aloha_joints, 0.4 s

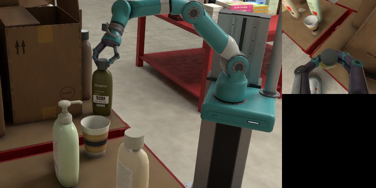R joints 66 38 61 23 75 -6, 415 -442 207, 71 -5 -71, -7 -100 0, 30, tips 0 -22 122, 10 21 123, -10 23 123. Torso joints 563. Camera 1626 75 674, -87 -26 -41, -31 95 5
[1.145, 0.662, 1.065, 0.403, 1.306, -0.113, 0.28, 0.000, -0.022, 0.122, 0.010, 0.021, 0.123, -0.010, 0.023, 0.123, 0.563]

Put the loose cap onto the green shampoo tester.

[1.142, 0.680, 1.060, 0.398, 1.304, -0.114, 0.14, 0.000, 0.001, 0.113, 0.010, 0.002, 0.116, -0.010, 0.001, 0.115, 0.563]
